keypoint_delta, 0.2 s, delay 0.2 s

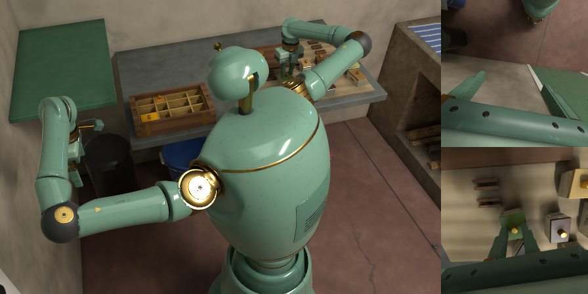R 260 1054 1443, 0 100 0, 92 0 40, 27. L -419 896 789, 0 100 0, 18 0 -98, 110. Base. Camera 1124, -1 72 69, 100 2 0

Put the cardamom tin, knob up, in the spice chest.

R500505500500500501500500501 L500500500 B500500500
